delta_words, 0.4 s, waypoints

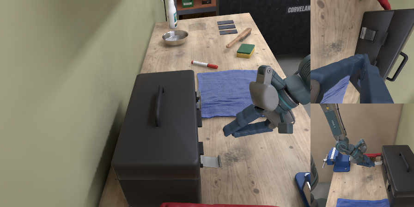R 131 480 477, -74 67 10, -66 -74 10, 0. Camera 602, -9 60 80, 99 14 0

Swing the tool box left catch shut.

R left 7 down 58 near 62 ccw 1 tipright 1 open 1
